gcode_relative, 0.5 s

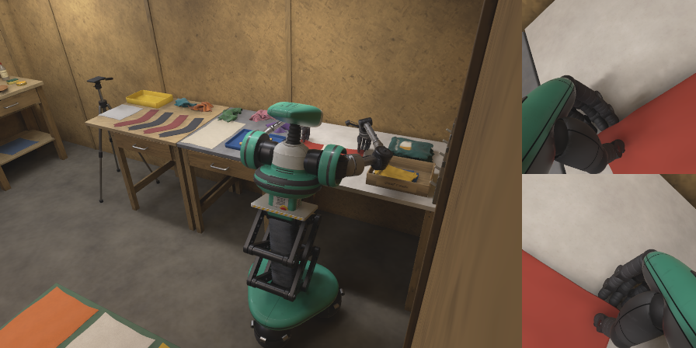R 681 -178 25, -21 7 -97, 98 6 -21, 16, tips 15 31 124, 22 62 126, 4 63 125, -13 66 122, -28 69 110. L 680 175 26, -22 -5 -97, -97 5 22, 18, tips 15 -31 124, 21 -63 126, 4 -65 125, -13 -65 123, -29 -66 110. Base. Camera -1386 -656 1164, 74 42 -53, 46 -88 -5

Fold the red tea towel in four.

T1 G91 G1 X16.8 Y0.3 Z0.0 A0.1 B-3.2 C0.0 S28.8
T1 M100 (thumb) 0.1 1.3 0.3
T1 M100 (index) -0.9 -0.5 0.6
T1 M100 (middle) 0.0 -1.3 0.4
T1 M100 (ring) 0.6 -0.1 -1.7
T2 G91 G1 X16.6 Y0.6 Z-0.5 A0.0 B-3.6 C0.0 S29.9
T2 M100 (thumb) -0.1 -1.3 0.2
T2 M100 (index) -0.5 0.7 -0.3
T2 M100 (ring) 0.7 -1.5 0.0
T2 M100 (little) 0.7 -1.8 -1.0
